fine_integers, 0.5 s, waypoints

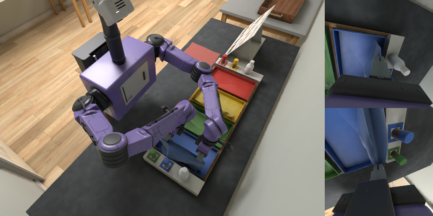R 368 -92 930, -23 -31 -92, 6 -95 30, 2. L 554 -95 930, -1 -31 -95, -1 -95 31, 2. Base. Camera 600 -436 1800, -33 45 -83, 83 56 -3
36786,-9237,92956,28059,345,-3467,203,55354,-9531,93003,28256,-215,-51,152,0,0,0

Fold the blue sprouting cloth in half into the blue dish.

36802,-8124,92567,28072,340,-3471,0,55384,-8342,92675,28256,-232,-49,0,21,0,6
